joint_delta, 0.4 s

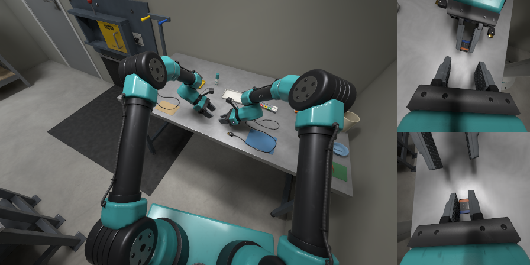R joints -9 58 85 53 36 65, 674 19 823, 13 76 -64, 98 -17 -1, 21. L joints -1 56 78 39 58 61, 683 91 857, -8 -79 -61, -99 11 -1, 50. Camera 43 17 1494, 60 14 -79, 23 -97 0

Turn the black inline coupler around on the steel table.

R502504494495515492521 L499518485508515490500
